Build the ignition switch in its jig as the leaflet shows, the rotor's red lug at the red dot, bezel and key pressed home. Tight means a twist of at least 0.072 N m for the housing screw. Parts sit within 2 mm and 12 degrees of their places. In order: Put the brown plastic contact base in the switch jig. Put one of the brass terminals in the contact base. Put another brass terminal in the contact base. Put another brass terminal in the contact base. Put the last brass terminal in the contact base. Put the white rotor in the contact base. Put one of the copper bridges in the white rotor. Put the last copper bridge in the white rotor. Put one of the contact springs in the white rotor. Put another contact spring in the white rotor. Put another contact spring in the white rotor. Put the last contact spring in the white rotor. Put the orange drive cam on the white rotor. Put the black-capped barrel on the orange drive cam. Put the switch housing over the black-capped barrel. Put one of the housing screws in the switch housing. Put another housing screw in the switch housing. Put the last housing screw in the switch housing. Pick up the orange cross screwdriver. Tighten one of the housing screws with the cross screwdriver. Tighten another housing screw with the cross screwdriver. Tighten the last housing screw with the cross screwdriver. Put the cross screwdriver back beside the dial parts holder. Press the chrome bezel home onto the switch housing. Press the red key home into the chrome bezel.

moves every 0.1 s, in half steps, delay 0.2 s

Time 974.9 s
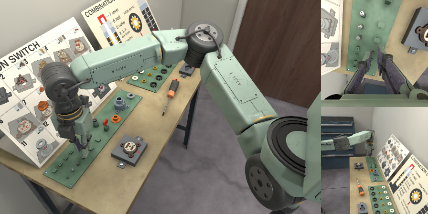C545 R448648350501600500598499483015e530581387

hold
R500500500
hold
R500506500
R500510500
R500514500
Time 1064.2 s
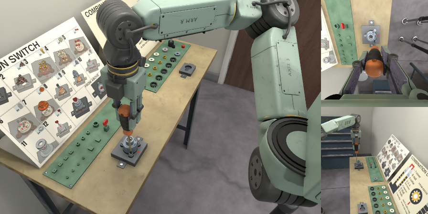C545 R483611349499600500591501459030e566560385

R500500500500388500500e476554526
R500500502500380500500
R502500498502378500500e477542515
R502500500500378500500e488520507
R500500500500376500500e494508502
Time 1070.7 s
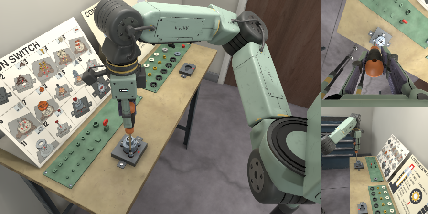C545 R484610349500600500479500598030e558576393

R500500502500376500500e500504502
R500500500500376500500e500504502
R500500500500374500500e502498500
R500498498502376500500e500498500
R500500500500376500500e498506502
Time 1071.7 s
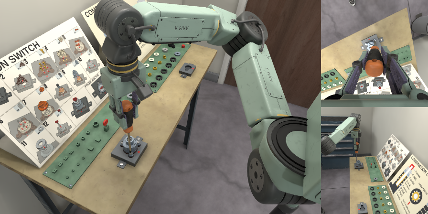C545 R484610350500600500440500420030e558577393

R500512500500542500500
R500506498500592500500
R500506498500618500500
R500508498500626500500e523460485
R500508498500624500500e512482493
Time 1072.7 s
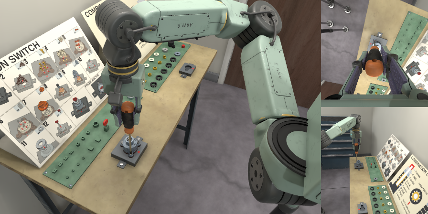C545 R484612350500600500406500535030e563568390

R500506500500626502500e502504502
R500508498502626502500e504496498
R498508502500626500500e502498500
R498508502500626500500e496508504
R498508502500624500500e498508504
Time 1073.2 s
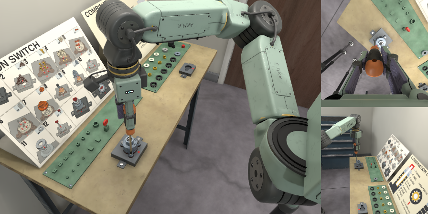C545 R484612349500600500477500597030e563568390

R498508500502626500500e502498498
R500508500502626500500e502498498
R500508500502626500500e500500500
R500508502500626500500e498506504
R500506502500624500500e500500500
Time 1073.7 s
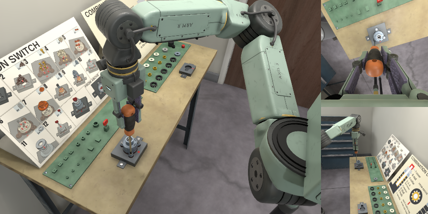C545 R484612349500600500576500565030e563568390

R498508502500624498500e506490496
R498508502500618498500e502496498
R502508502500576500500e498506502
R502506502500534500500e498510504
hold
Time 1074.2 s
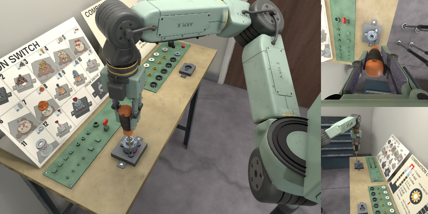C545 R483612349500600500590500456030e563568389

hold
R500498498502496498500
R500492498502486498500
R502490502500450500500
R502494500500412500500
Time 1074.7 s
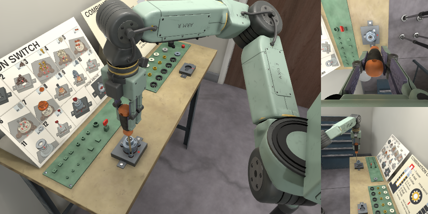C545 R483612349499600500588500452030e563568390

R500500500500390500500
R500500498502382500500e479532511
R500500500500378500500e494508502
R500500500500376500500e498500500
R500500500500380500500e498502500
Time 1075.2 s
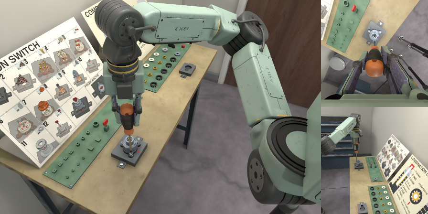C545 R484610349500600500597500523030e558577393

R498500500500378500500e500498500
R500500500500376500500e506488496
R500498500500374500500e504494498
R500498502500376500500e500502500
R500500502500376500500e502500500
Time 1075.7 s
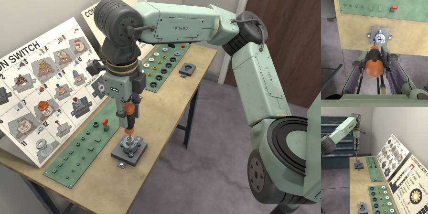C545 R483611349500600500524500597030e558576393

R500500500500376500500e502498500
R500500500500376500500e500502502
R500500500500376500500e500502502
R500500500500376500500e502498500
R500500500500378500500e500504502
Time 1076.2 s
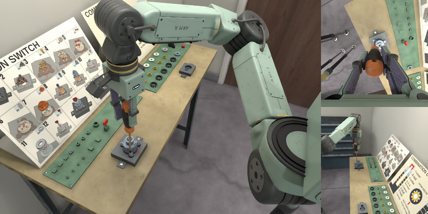C545 R484610350500600500424500565030e558576393

R500498502500378500500e500504502
R500500502500378500500e502498500
R500500500500378500500e502498500
R498500500500376500500e498502500
R498500500500386500500e502494498
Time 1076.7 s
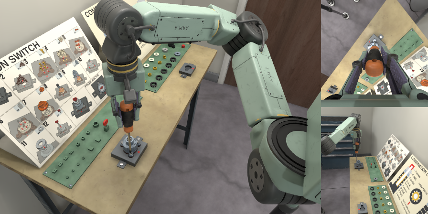C545 R484610350500600500412500453030e558576393

R500508500500428500500e508492498
R504514496502478502500
R504512500500542502500
R500506498500592500500e515472491
R498506502498618498500
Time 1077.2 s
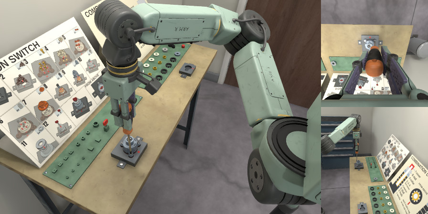C545 R484612350500600500458500409030e559575392

R500506498500624500500e513472487
R500506500500626500500e506496498
R500506500500626500500e500502500
R498506502498626500500e502498500
R502506498500624502500e502502502
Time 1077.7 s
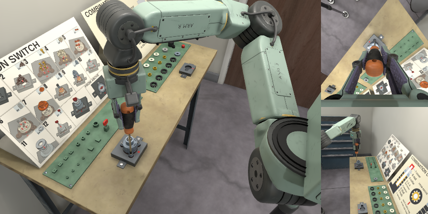C545 R484612349500600500402500481030e563569390

R498506500500624500500e502502502
R498506500500628500500e504496498
R498506500500626500500e502500500
R502506498502626502500e498510504
R498506498502626500500e498506504
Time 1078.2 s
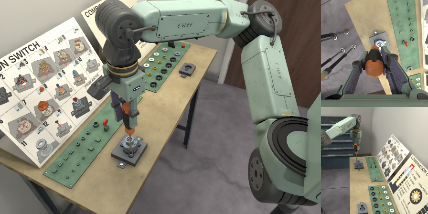C545 R484612350501600499439501579030e563568390

R498506502500624500500e502496498
R498506502500628500500e502498500
R498506500502624500500e500502502
R500506500502624500500e496506502
R500506500502626500500e502502502
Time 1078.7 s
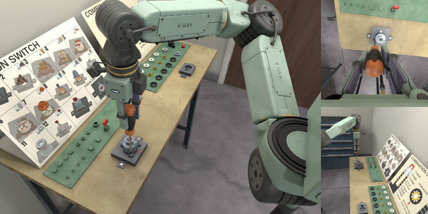C545 R484612349500600499543501590030e563568390

R500506502500626500500e502504502
R500506502500624500500e500502502
R500506502500628500500e504492496
R502506502500620500500e509480489
R498506502500576498500
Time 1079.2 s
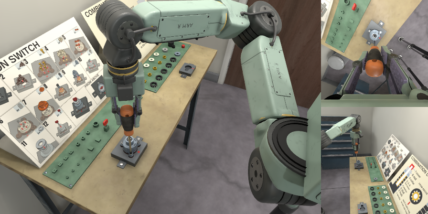C545 R483612349499600499600501505030e563569390

Re498496498
R498506498502506498500
R502506498502502500500
hold
hold
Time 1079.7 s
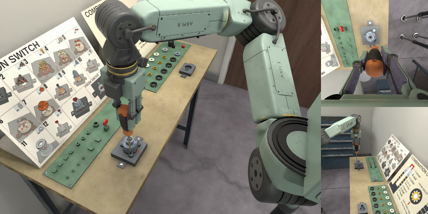C545 R483612349500600500587500451030e563566389

R498498502500496498500
R498492502500486498500
R502490500500450500500
R504494500500412502500
R500500500500388500500e470562526
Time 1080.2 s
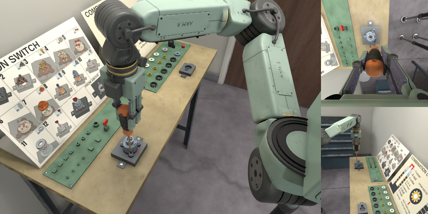C545 R483611350500600500589500455030e563566389

R496502500500382498500e473546518
R500500498502378500500e482524507
R502498498502380500500e498504502
R502498500500376500500e502498500
R502500500500378500500e502500500
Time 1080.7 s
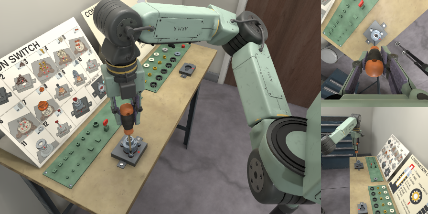C545 R483611349500600500590500544030e558577393

R500500500500376500500e500504502
R500500500500376500500e502498500
R500500500500378500500e504498500
R500500500500378500500e498502500
R500500502500376500500e500500500
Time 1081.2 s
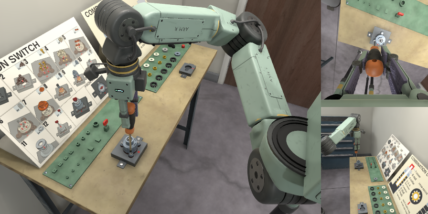C545 R484611349500600500501500600030e558577393

R500500502500376500500e506492498
R500500502500376500500e506492498
R500498500500378500500e498502500
R500498498502378500500e498500500
R500500498502378500500e502494498
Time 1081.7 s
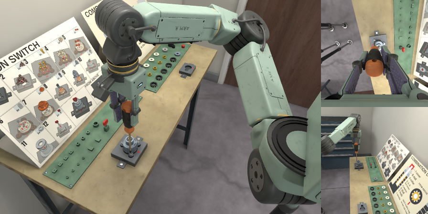C545 R484611350500600500412500547030e559576393

R500500502500378500500e500502500
R502500502500376500500e500506502
R500500502500376500500e500500500
R500500500500386500500e496506502
R500508500500424500500
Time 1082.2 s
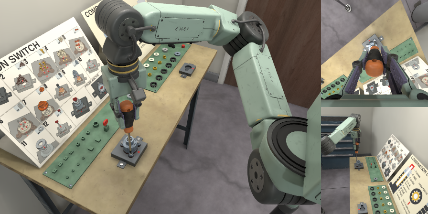C545 R484611350500600500418500443030e559577393

R498514500500478500500
R500512500500544500500
R500506500500594500500
R500506500500620500500
R500508498500626500500e525450478
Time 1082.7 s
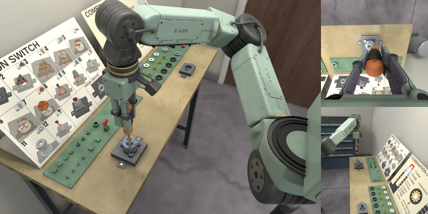C545 R484612350500600500449500414030e558577393

R500508498500628500500e513474489
R500506498500626500500e500500500
R498506498500626500500e498506504
R498508498500626500500e504498500
R500506498500626502500e504500500
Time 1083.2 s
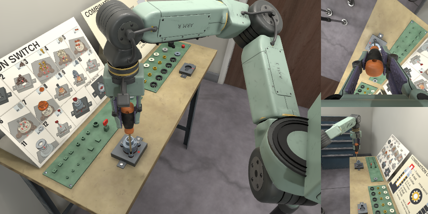C545 R484612349500600500400500503030e563568390

R500506500500624502500e504506504
R500506502498624502500e500510504
R498506502498624500500e502502502
R498506500500628500500e500502502
R498506500500624500500e500504502
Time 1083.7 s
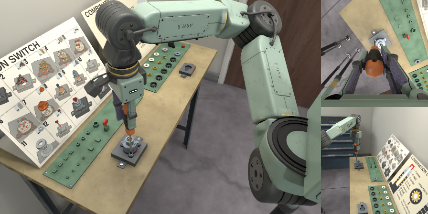C545 R484612349500600500457500590030e563569390

R498506498502626500500e504498500
R498506502500626500500e504500500
R498508502500624500500e500508504
R498508502500628500500e498510504
R500508500502624500500e502498500
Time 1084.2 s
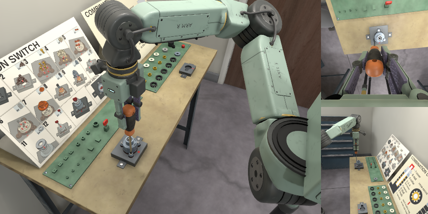C545 R483612349500600500560500580030e562568390

R500506500502626500500e504498500
R500508500502626500500e506492498
R500508502500618500500e511478489
R500508502500578500500
hold
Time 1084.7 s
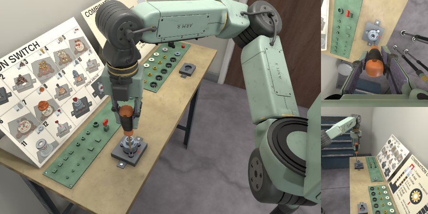C545 R483612349500600500598500482030e563568390

hold
hold
R500498498502498500500
R500490498502486500500
R500490500500450500500
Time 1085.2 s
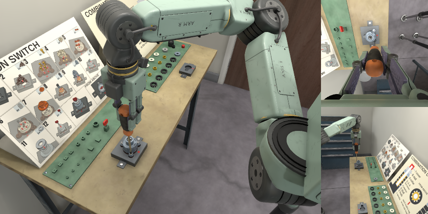C545 R483612350500600500587500451030e564565388

R502494500500412500500
R500500502500388500500
R500500502500380500500
R500500500500378500500e479534511
R500500498502378500500e496506502
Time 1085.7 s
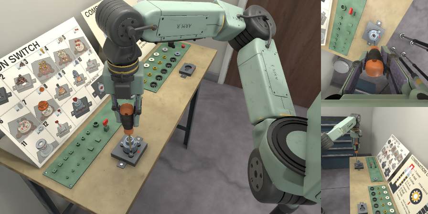C545 R484611350500600500599501514030e561572391

R502500498502376500500e500494498
R502500500500376500500e498502500
R500500500500376500500e500502500
R500500500500378500500e500498498
R500498500500376500500e498500500
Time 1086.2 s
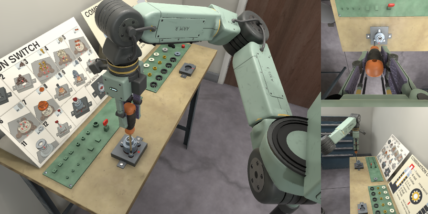C545 R484611349500600500534500594030e559576393

R500498502500376500500e498502500
R500500502500376500500e502498500
R500500502500378500500e500500500
R500500500500378500500e496502500
R498500500500376500500e500500500
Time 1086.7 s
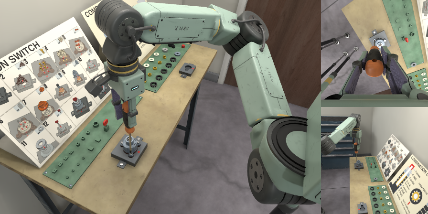C545 R484611350500600500432500574030e559576393

R498500500500376500500e502498500
R500498500500378500500e500504502
R500500500500378500500e500500500
R500500500500378500500e502498500
R500500498502378500500e500502502
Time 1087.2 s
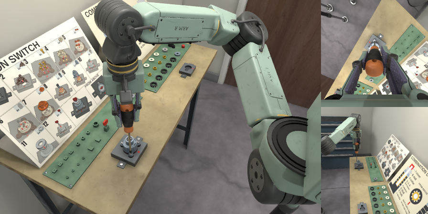C545 R484611350500600500404500472030e558577393

R498500500500386500500e502498500
R500508500500424500500
R502514500500470500500
R502512500
R500506500
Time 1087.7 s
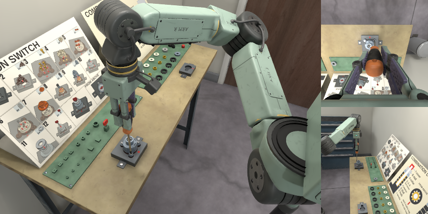C545 R483612350500600500459500409030e558577393

hold
hold
R500506500500522500500
R500504500500560500500
R500504500500590500500
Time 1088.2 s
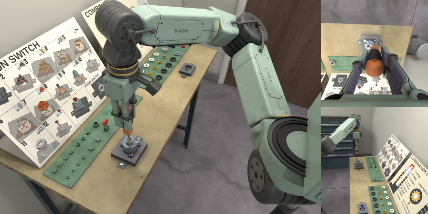C545 R484612350500600500459500409030e558577393

R500506500500600500500
R500506500500602500500
R500506500500600500500
R500506500500600500500
R500506500500600500500
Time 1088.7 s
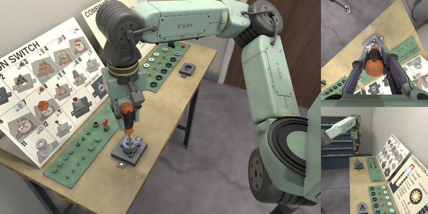C545 R484612350500600500404500473030e564566388

R500506500500602500500e513468481
R500506500500602500500e505486492
R500506500500602500500e502498500
R500506500500602500500e500500500
R500504500500604500500e500504502
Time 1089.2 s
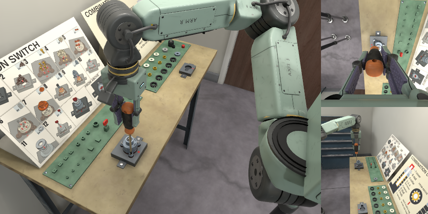C545 R484612350500600500412500548030e567559385

R500506500500600500500e500502500
R500506500500598500500e500500500
R500506500500582500500e498502500
R500500500500466500500e495514508
Re500500500
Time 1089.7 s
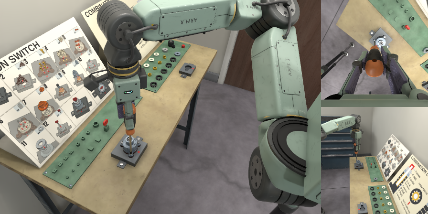C545 R484612349500600500480500598030e567559385

hold
hold
hold
R498500500500506500500e498506504
R498498500500508500500e495512508
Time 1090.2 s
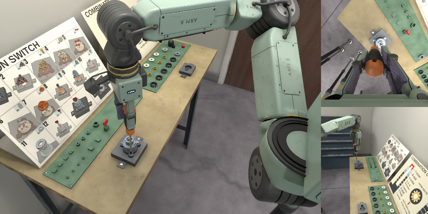C545 R484612349500600500459500591030e567559385

R498494500500506500500e495516510
R500490500e495518510
R502484500500496500500e493520510
R498482498500486500500e483528515
R488484497500454500500e461544522
